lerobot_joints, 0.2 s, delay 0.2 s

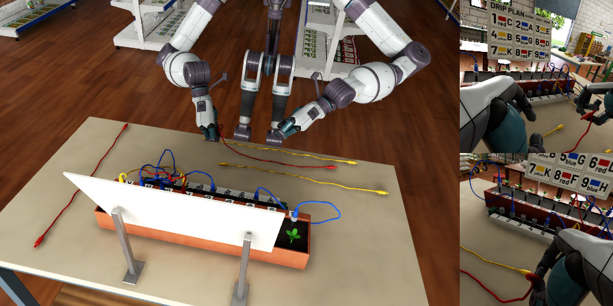R joints 35 32 -29 109 38 -75 40, 659 -114 87, -10 33 -94, 99 7 -8, 0, tips 24 50 133, 28 64 134, 9 56 78. L joints 45 54 -51 111 69 -32 43, 635 100 149, -6 -70 -71, -98 19 -10, 12, tips 24 -35 133, 26 -81 136, 9 -54 93. Torso joints 552. Base. Camera 1589 101 861, -74 -13 -66, -21 98 4
{"right_j1.pos": 34.8, "right_j2.pos": 31.5, "right_j3.pos": -28.6, "right_j4.pos": 108.8, "right_j5.pos": 37.7, "right_j6.pos": -75.4, "right_j7.pos": 39.7, "right_grip.pos": 0, "right_thumb_x.pos": 24.0, "right_thumb_y.pos": 49.6, "right_thumb_z.pos": 132.6, "right_index_x.pos": 28.2, "right_index_y.pos": 63.7, "right_index_z.pos": 133.8, "right_middle_x.pos": 8.9, "right_middle_y.pos": 55.6, "right_middle_z.pos": 78.1, "left_j1.pos": 45.2, "left_j2.pos": 54.4, "left_j3.pos": -50.9, "left_j4.pos": 110.8, "left_j5.pos": 69.4, "left_j6.pos": -32.0, "left_j7.pos": 42.5, "left_grip.pos": 10, "left_thumb_x.pos": 24.1, "left_thumb_y.pos": -35.1, "left_thumb_z.pos": 133.3, "left_index_x.pos": 25.8, "left_index_y.pos": -80.8, "left_index_z.pos": 135.5, "left_middle_x.pos": 8.6, "left_middle_y.pos": -54.4, "left_middle_z.pos": 92.9, "t1.pos": 552.4, "forward.pos": 0.0, "left.pos": 0.0, "turn_left.pos": 0.0}

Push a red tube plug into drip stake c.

{"right_j1.pos": 34.8, "right_j2.pos": 31.5, "right_j3.pos": -28.6, "right_j4.pos": 108.8, "right_j5.pos": 37.7, "right_j6.pos": -75.3, "right_j7.pos": 39.6, "right_grip.pos": 0, "right_thumb_x.pos": 26.5, "right_thumb_y.pos": 62.2, "right_thumb_z.pos": 125.6, "right_index_x.pos": 30.2, "right_index_y.pos": 53.7, "right_index_z.pos": 128.4, "right_middle_x.pos": 8.9, "right_middle_y.pos": 55.6, "right_middle_z.pos": 78.5, "left_j1.pos": 42.2, "left_j2.pos": 49.9, "left_j3.pos": -51.5, "left_j4.pos": 106.1, "left_j5.pos": 78.9, "left_j6.pos": -25.5, "left_j7.pos": 37.5, "left_grip.pos": 10, "left_thumb_x.pos": 24.2, "left_thumb_y.pos": -35.4, "left_thumb_z.pos": 133.4, "left_index_x.pos": 25.5, "left_index_y.pos": -80.3, "left_index_z.pos": 135.4, "left_middle_x.pos": 8.6, "left_middle_y.pos": -54.5, "left_middle_z.pos": 93.0, "t1.pos": 552.4, "forward.pos": 0.0, "left.pos": -0.1, "turn_left.pos": 0.0}
